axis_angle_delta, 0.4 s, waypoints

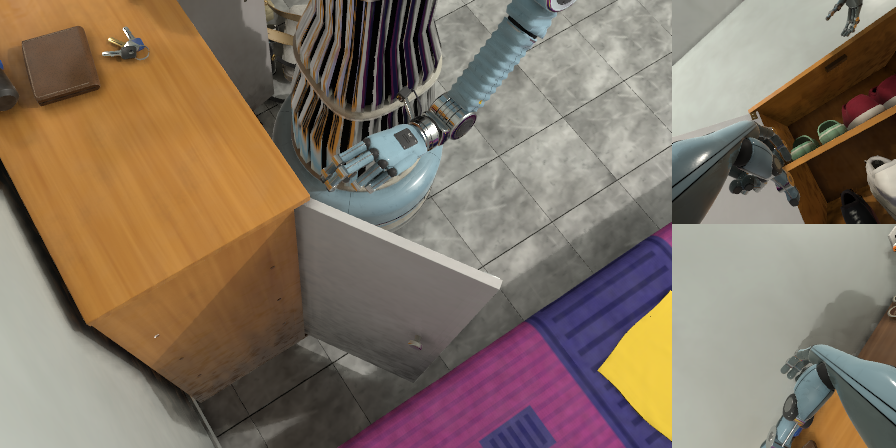R 540 -140 649, 48 87 -14, 83 -50 -26, 108, tips 16 23 126, 25 155 127, 7 155 127, -11 156 122, -28 156 103. L 263 286 193, 74 -7 -67, -67 -15 -72, 50, tips 16 -56 128, 26 -122 127, 7 -122 127, -9 -63 71, -20 -61 63. Camera 568 697 1272, -22 -29 -93, -84 54 2

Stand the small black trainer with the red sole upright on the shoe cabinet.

right position: 0.0 0.0 0.0
left position: 3.3 -2.7 -9.9; rotation: 0.59 0.60 -0.55 15.2; gripper: 5.0; thumb: 0.0 0.0 0.0; index: 0.0 0.0 0.0; middle: 0.0 0.0 0.0; ring: 0.0 0.0 0.0; little: 0.1 0.0 0.0
